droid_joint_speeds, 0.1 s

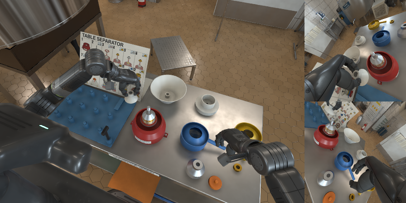R joints 105 89 -96 124 89 -57 6, 398 -329 194, 1 0 -100, 86 50 1, 26, tips 15 26 124, 24 67 125, 7 67 125, -10 41 66, -21 40 59. L joints 64 32 -42 108 62 -89 12, 495 93 209, 0 0 -100, -72 70 0, 21, tips 15 -28 125, 23 -64 125, 6 -64 126, -10 -41 59, -21 -41 53. Torso joints 256. Base. Camera 62 -188 810, 56 23 -79, 39 -92 1

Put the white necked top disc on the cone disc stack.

[0.00, 0.00, 0.00, 0.00, 0.00, 0.00, 0.00, 0.73, 0.000, 0.000, 0.000, 0.000, 0.000, 0.000, 0.000, 0.000, 0.000, 0.000, 0.000, 0.000, 0.000, 0.000, 0.000, 0.31, -0.49, -0.19, -0.01, -0.15, -0.26, 0.46, 0.93, 0.000, 0.000, 0.000, 0.000, 0.000, 0.000, 0.000, 0.000, 0.000, 0.000, 0.000, 0.000, 0.000, 0.000, 0.000, 0.000, 0.000, 0.000, 0.00]
